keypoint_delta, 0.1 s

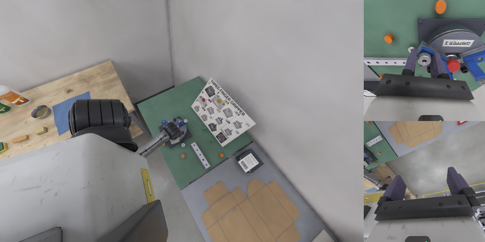R 289 221 -389, 0 100 0, 34 0 -94, 94. L -53 801 221, 0 100 0, -35 0 94, 33. Base. Head 70 66. Camera 918, 0 91 41, 100 0 0

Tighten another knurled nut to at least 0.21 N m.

R500500500499500501499501501 L501499501499500501500501501 B500500500
